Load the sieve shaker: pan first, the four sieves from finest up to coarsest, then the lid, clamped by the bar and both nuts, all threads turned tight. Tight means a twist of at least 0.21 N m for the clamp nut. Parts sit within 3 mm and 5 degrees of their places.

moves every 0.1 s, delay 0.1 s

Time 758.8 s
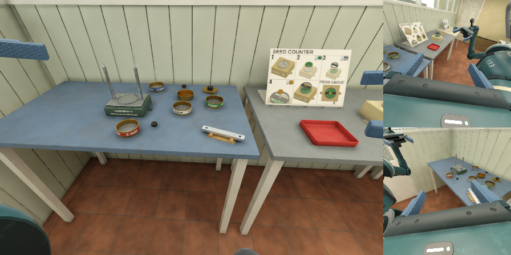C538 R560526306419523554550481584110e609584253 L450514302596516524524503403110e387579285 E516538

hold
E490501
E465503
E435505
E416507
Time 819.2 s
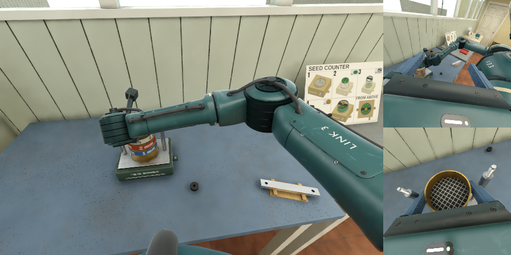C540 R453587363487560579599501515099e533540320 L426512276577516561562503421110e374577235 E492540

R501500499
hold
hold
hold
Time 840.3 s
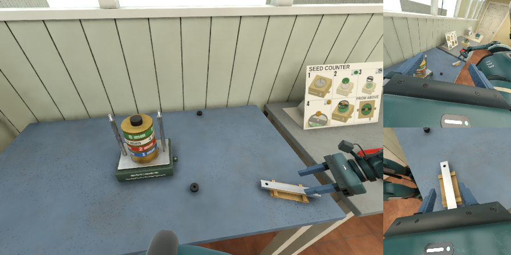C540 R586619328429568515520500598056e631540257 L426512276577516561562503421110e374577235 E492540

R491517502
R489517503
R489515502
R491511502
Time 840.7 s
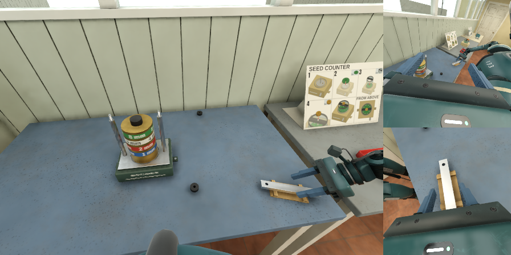C540 R582625329428569513519500598056e630542263 L426512276577516561562503421110e374577235 E492540

R494507501
R497504500
hold
hold
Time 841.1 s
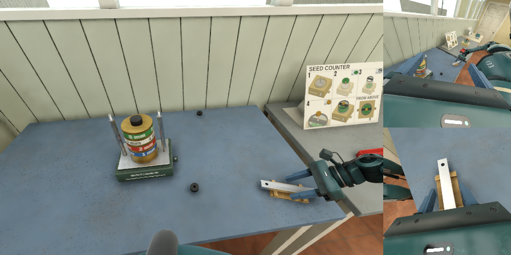C540 R580628329428569513519500598056e629543264 L426512276577516561562503421110e374577235 E492540

hold
R500499500500500500460
R500500500500500501460
R500500501500500501461
R500500500500500500500
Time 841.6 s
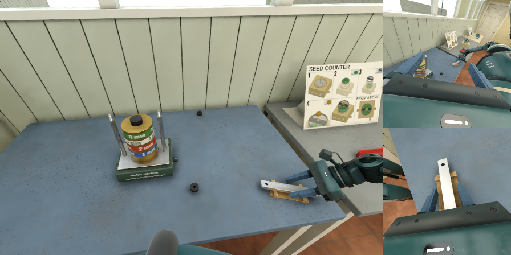C540 R580628329428568513519501598033e629543265 L426512276577516561562503421110e374577235 E492540

hold
R500500500
hold
hold
hold
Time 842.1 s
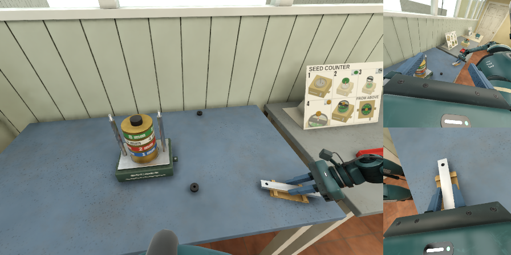C540 R580628329428568514519500598025e629543264 L426512276577516561562503421110e374577235 E492540

hold
R500493500
R498485500
R489478500500498500500
R479475500500496500500
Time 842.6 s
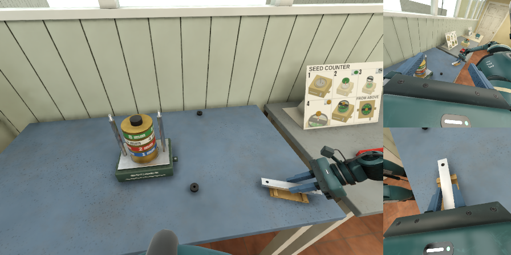C540 R578622329428568513518501598025e630542262 L426512276577516561562503421110e374577235 E492540

R466472501500494500500
R457471501500494501500
R452472501500493501500
R450474501500493501500
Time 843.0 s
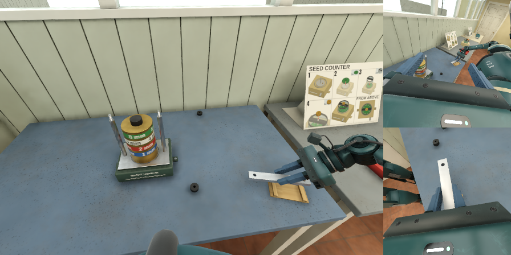C540 R561611330427568506509501600025e629541264 L426512276577516561562503421110e374577235 E492540

R450475502500494501500e494498524
R450476502500494501500e492495528
R450477503501494500500
R450478504500494500500
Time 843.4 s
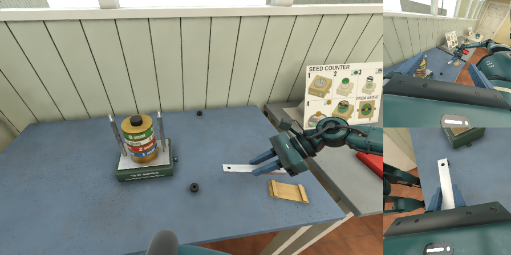C540 R538600331427568499499500600025e625540277 L426512276577516561562503421110e374577235 E492540

R451478506500495500500
R450478507500495500500
R449478508500495501500
R450479509500496501500e471489536
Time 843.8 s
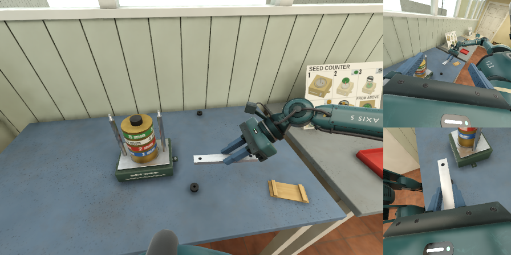C540 R516591334427568493491501600025e615538293 L426512276577516561562503421110e374577235 E492540

R450479511500497500500
R450480512500497500500
R451481513
R451481515501498500500
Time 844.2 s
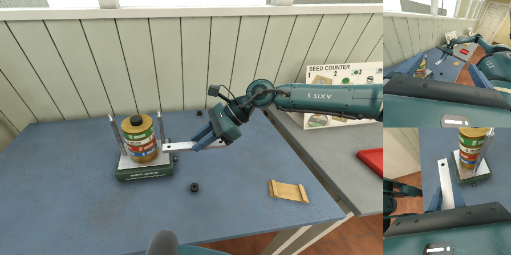C540 R491581340427568489486501599025e599533308 L426512276577516561562503421110e374577235 E492540

R451482517
R450482518500499500500e453488522
R451482519e451491519
R452483520e451494515
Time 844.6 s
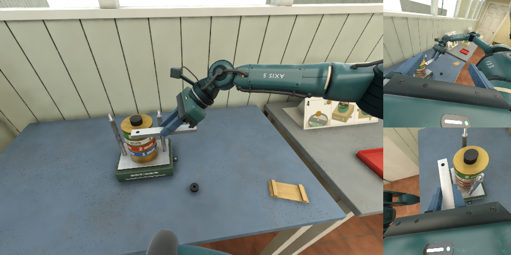C540 R472574346428568488484501599025e578529318 L426512276577516561562503421110e374577235 E492540

R457486519
R462487517
R473490513
R483494508
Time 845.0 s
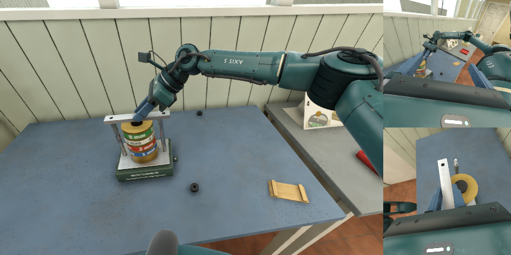C540 R454568354428568488485502599025e560528322 L426512276577516561562503421110e374577235 E492540

R492497504
hold
hold
R501500501
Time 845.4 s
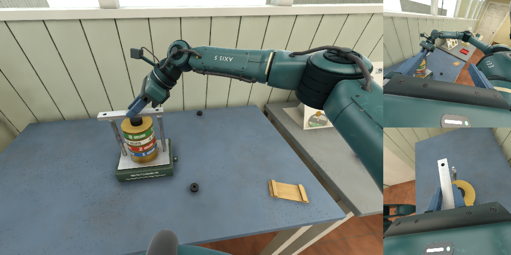C540 R453568354427568488485501599025e557528322 L426512276577516561562503421110e374577235 E492540

hold
R500500501
R499500506500500499500
R499501512
